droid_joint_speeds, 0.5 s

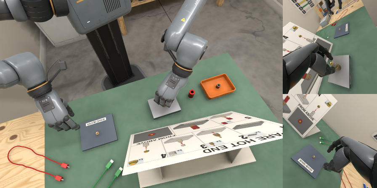R joints 83 113 -86 127 -106 48 -132, 482 -306 144, 5 -1 -100, 100 -8 5, 24, tips 17 18 123, 26 74 125, 6 44 75, -13 41 67. L joints 87 60 -90 109 102 -34 -10, 565 23 85, 0 -4 -100, -34 94 -4, 12, tips 17 -26 124, 25 -67 124, 6 -44 74, -13 -40 66. Torso joints 625. Base. Camera 782 -133 653, -45 14 -88, 50 86 -11

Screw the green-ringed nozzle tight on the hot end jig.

[-0.01, 0.00, -0.01, 0.00, -0.01, -0.01, 0.00, 0.75, 0.000, 0.000, 0.000, 0.000, 0.000, 0.000, 0.000, 0.000, 0.000, 0.000, 0.000, 0.000, -0.34, -0.01, 0.13, 0.36, -1.82, -0.61, 2.48, 0.87, 0.000, 0.000, 0.000, 0.000, 0.000, 0.000, 0.000, 0.000, 0.000, 0.000, 0.000, 0.000, 0.004, 0.000, 0.000, 0.000]
